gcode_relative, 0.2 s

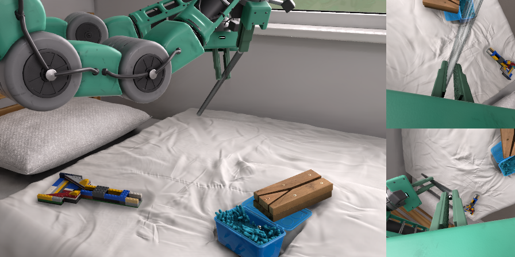R 509 59 438, 5 42 -91, -11 -90 -42, 10. L 524 185 335, -5 -42 -91, -99 13 0, 15. Base. Camera 53 -827 595, 33 88 -34, 94 -35 0

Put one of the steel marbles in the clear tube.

T1 G91 G1 X-0.7 Y0.8 Z-1.0 A0.0 B0.0 C0.0 S22.1
T2 G91 G1 X0.0 Y0.0 Z0.0 A0.0 B0.0 C0.0 S0.0
